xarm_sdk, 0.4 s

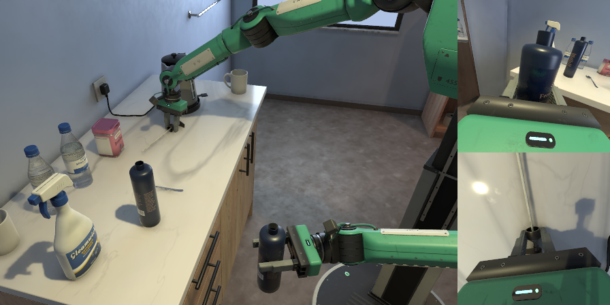R 281 -911 157, 10 -4 -99, 29 -95 7, 29. L 554 -244 221, 78 -63 1, -63 -78 -1, 55. Camera 951 36 850, -59 -56 -58, -69 73 0
right.set_servo_cartesian([281.2, -910.7, 156.6, 176.0, -4.7, 17.4])
right.set_gripper_position(225)
left.set_servo_cartesian([553.5, -243.7, 220.8, -39.2, -89.5, -179.6])
left.set_gripper_position(427)

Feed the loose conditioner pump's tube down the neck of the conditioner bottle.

right.set_servo_cartesian([286.3, -904.8, 188.8, 176.8, -4.8, 15.8])
right.set_gripper_position(187)
left.set_servo_cartesian([553.4, -243.7, 221.4, -32.0, -89.5, -186.8])
left.set_gripper_position(383)
